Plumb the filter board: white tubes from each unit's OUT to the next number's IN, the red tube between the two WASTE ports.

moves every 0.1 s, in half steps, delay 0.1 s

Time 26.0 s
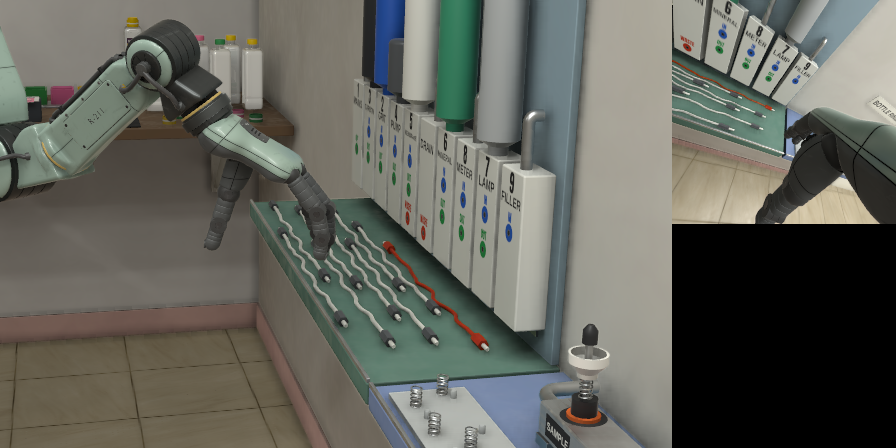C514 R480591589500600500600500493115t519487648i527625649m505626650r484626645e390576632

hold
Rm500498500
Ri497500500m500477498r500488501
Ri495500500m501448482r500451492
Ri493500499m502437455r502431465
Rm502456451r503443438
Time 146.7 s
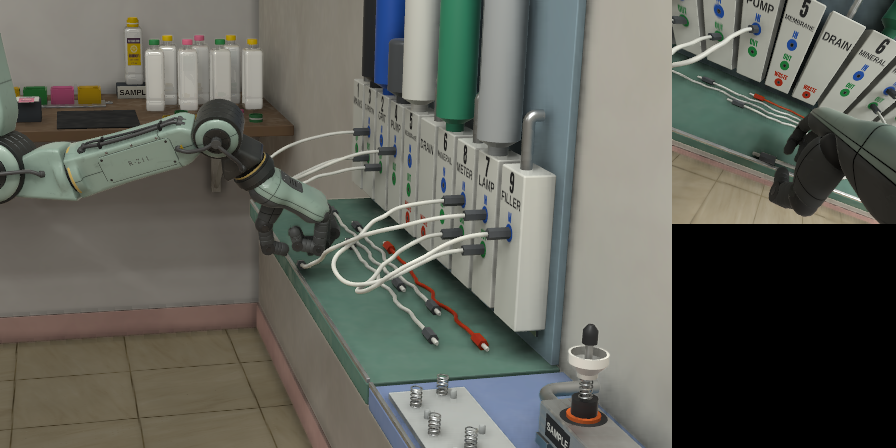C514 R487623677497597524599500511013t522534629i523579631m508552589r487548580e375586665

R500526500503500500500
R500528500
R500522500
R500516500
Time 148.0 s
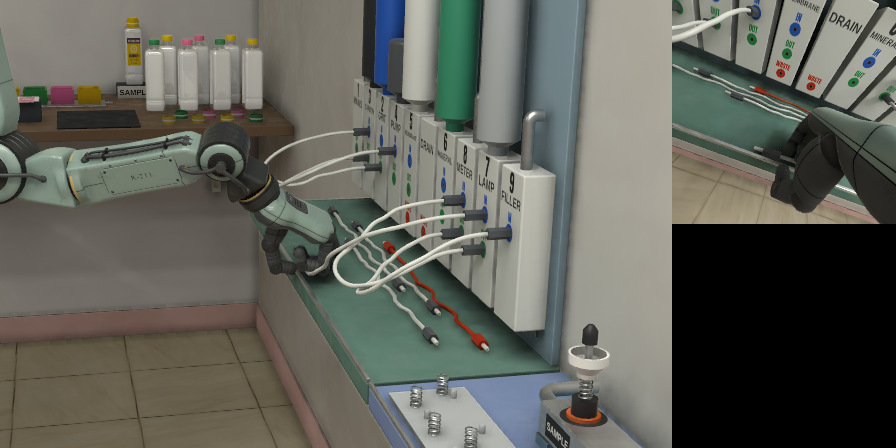C514 R490631678497597525599500511004t522539629i524571631m508552589r487548580e377585665

Rt500502500i500494500
Rt500499500i500494500
Ri501494499
Ri501494499
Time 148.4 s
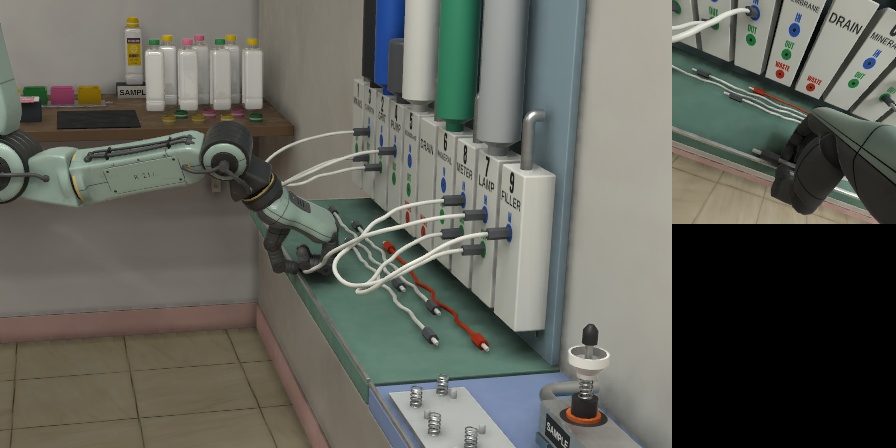C514 R491630678497597525599500511001t522538629i525563631m508552589r487548580e377585665

Ri501495498
Rt500505499i500498499m500500499r500500499
R499498499t501508498i501497498m500500496r500500496
R499496499
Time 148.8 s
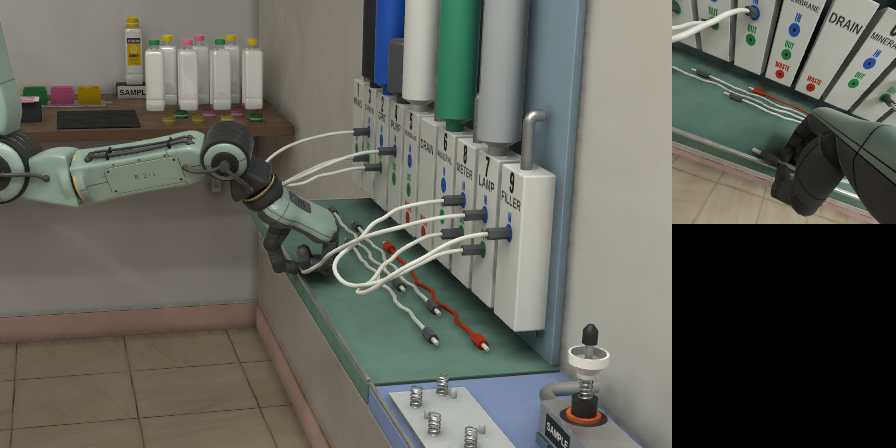C514 R490630678497597525599500511000t522539629i525561631m508553588r487548578e377585665

R499496499m500500496r500500496
R497496500t500507497i500496497m500500496r500500497
R497496500i500495497m500500496r500500497
R497498500i500496498m500500496r500500497
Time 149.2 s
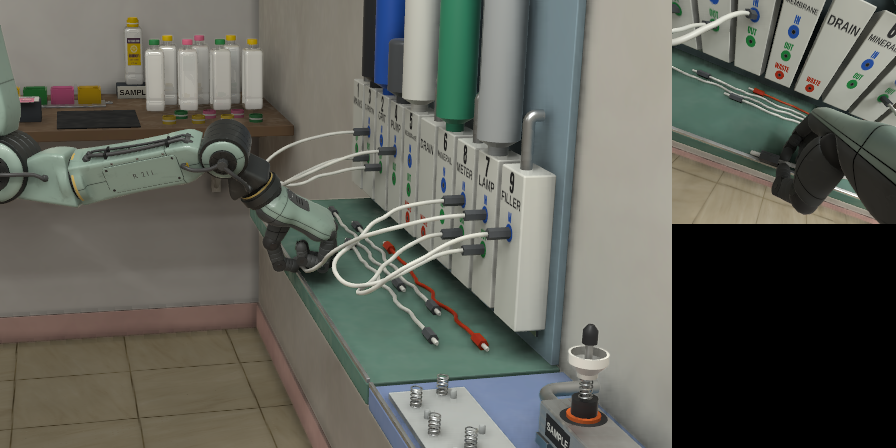C514 R490629678497597525599500511000t522541629i525562630m508553582r487548573e377585665

Rt501505498m500500496r500501497
Rm500501497
R500494500r500501498
R500486500r500501499
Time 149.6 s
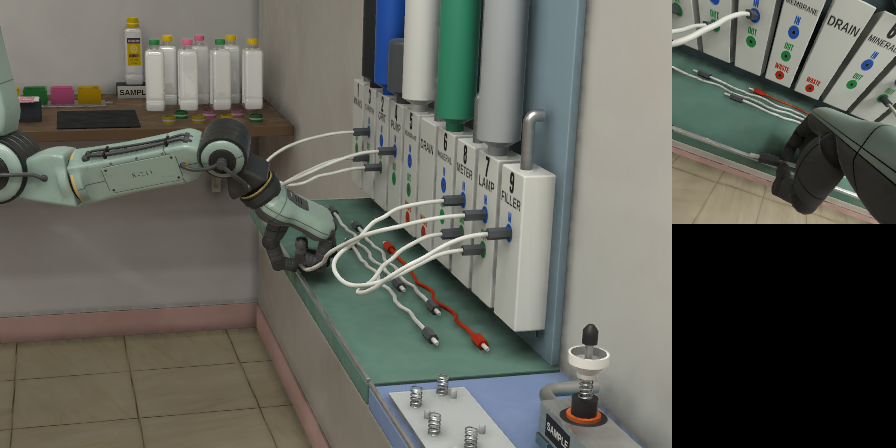C514 R490629678497597525599500511000t522541629i525562631m508553578r487549571e377585665

R504480502
R507478502
R506486500
hold
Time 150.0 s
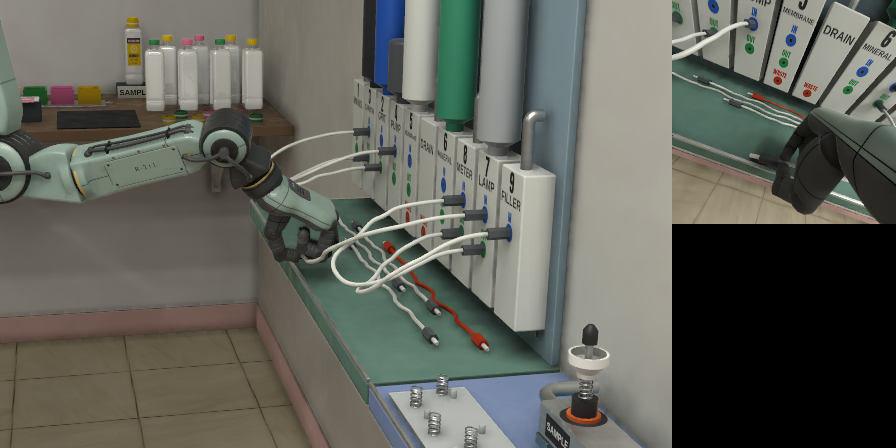C514 R491625678497597525599500511000t522541629i525562631m508554578r487550570e378585665

hold
hold
R500492500501502499500
R501486499501508499500
R506476495500524494500
